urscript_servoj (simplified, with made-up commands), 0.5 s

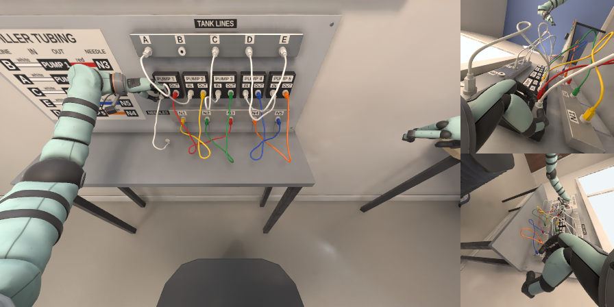R joints -3 77 47 118 143 -103 -25, 361 -405 1133, 46 -12 -88, 26 97 1, 26, tips 13 13 91, 13 66 91, 5 37 62. L joints 62 41 -5 56 132 -94 -56, 649 239 1074, 44 -47 -76, 0 85 -53, 3, tips 16 -28 90, 16 -49 91, 5 -38 53. Torso joints 246. Base. Head 0 43. Camera 134 -1 1367, 64 0 -76, 0 -100 0
right: servoj([-0.0512, 1.3478, 0.8282, 2.0568, 2.4925, -1.7938, -0.4389])
right: rq_move(174)
right: set_thumb([0.013, 0.013, 0.091])
right: set_index([0.013, 0.066, 0.091])
right: set_middle([0.005, 0.037, 0.062])
left: servoj([1.0762, 0.7225, -0.0855, 0.9728, 2.3036, -1.6467, -0.9852])
left: rq_move(247)
left: set_thumb([0.016, -0.028, 0.090])
left: set_index([0.016, -0.049, 0.091])
left: set_middle([0.005, -0.038, 0.053])
set_torso([0.246])
set_base([0.000, 0.000, 0.0000])
set_head([0.0002, 0.7494])

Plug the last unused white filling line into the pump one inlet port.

right: servoj([-0.0554, 1.3454, 0.8364, 2.0603, 2.4956, -1.7972, -0.4363])
right: set_thumb([0.014, 0.012, 0.091])
left: servoj([1.0554, 0.7329, -0.0810, 1.0160, 2.3080, -1.6399, -0.9633])
left: rq_move(255)
left: set_thumb([0.015, -0.029, 0.090])
left: set_index([0.015, -0.048, 0.091])
set_base([0.000, 0.000, -0.0001])
